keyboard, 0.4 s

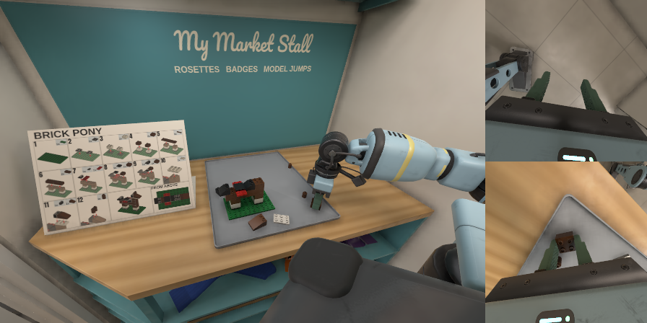R 252 403 401, 1 100 0, -46 1 -89, 30. L -92 1025 -413, 23 95 -22, -71 0 -70, 60. Base. Head -45 31. Camera 1286, 0 52 86, 100 0 0

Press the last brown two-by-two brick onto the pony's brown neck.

R> a23 r31 w2 q5 x30
